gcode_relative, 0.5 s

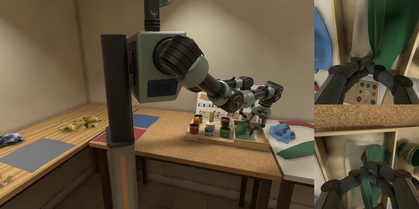R 600 -15 93, -15 24 -96, -78 56 26, 0, tips 0 -5 144, 12 7 146, -12 5 145. L 707 134 93, 20 -3 -98, -79 58 -18, 0, tips 0 9 146, 12 -1 147, -12 -2 146. Base. Camera -147 -764 510, 26 93 -28, 96 -28 -2

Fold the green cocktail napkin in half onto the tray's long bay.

T1 G91 G1 X13.7 Y-11.2 Z-19.2 A-1.7 B-4.5 C-0.1 S0.0
T2 G91 G1 X15.6 Y-10.3 Z-18.3 A-1.1 B-3.9 C0.1 S0.0
